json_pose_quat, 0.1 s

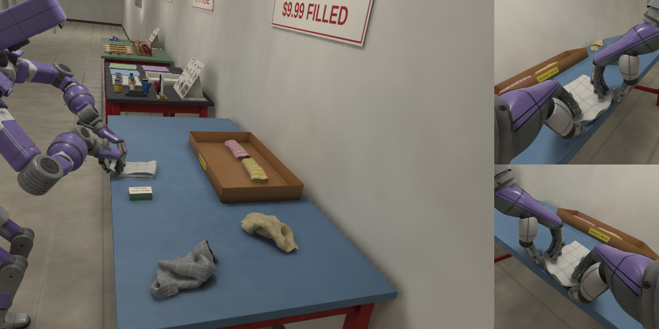R 457 9 23, 11 27 -96, 96 22 17, 19, tips 14 30 124, 21 64 125, 4 64 125, -13 65 122. L 469 99 25, 6 -29 -95, -91 38 -18, 19, tips 15 -30 124, 21 -64 125, 4 -64 125, -12 -65 122. Base. Camera 427 -1517 694, 34 86 -37, 94 -32 12
{"right": {"position": [0.457, 0.009, 0.023], "rotation": [0.040, -0.609, -0.780, -0.142], "gripper": 0.019, "thumb": [0.014, 0.030, 0.124], "index": [0.021, 0.064, 0.125], "middle": [0.004, 0.064, 0.125], "ring": [-0.013, 0.065, 0.122]}, "left": {"position": [0.469, 0.099, 0.025], "rotation": [0.053, 0.537, -0.830, 0.140], "gripper": 0.019, "thumb": [0.015, -0.030, 0.124], "index": [0.021, -0.064, 0.125], "middle": [0.004, -0.064, 0.125], "ring": [-0.012, -0.065, 0.122]}, "base": [0.000, 0.000, 0.000]}

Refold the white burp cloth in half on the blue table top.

{"right": {"position": [0.449, 0.009, 0.024], "gripper": 0.020, "thumb": [0.015, 0.029, 0.124]}, "left": {"position": [0.461, 0.100, 0.025], "gripper": 0.020, "thumb": [0.015, -0.029, 0.124], "middle": [0.004, -0.065, 0.125]}}
